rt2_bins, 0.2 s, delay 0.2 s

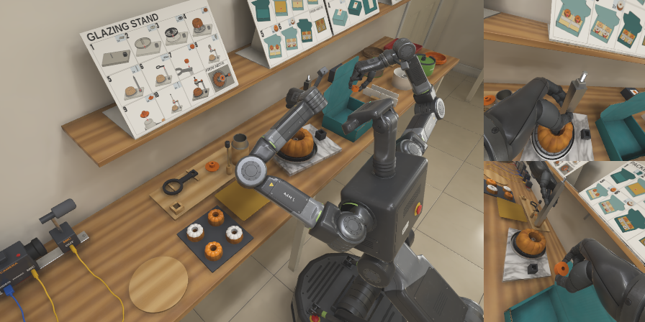R 390 -372 278, 20 18 -96, 72 64 26, 14, tips 15 26 124, 15 66 125, 6 45 63, -10 42 56, -22 41 51. L 478 -117 302, 5 -76 -65, -100 -8 2, 14, tips 16 -29 124, 24 -58 125, 7 -59 126, -10 -43 56, -22 -42 51. Base. Camera -46 829 987, 48 -54 -69, -75 -67 0

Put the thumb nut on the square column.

0 128 128 128 128 128 128 255 128 128 128 128 128 128 128 128 128 128 128 128 128 128 128 125 96 107 129 129 110 254 128 128 128 128 128 128 128 128 128 128 128 128 128 128 128 128 128 128
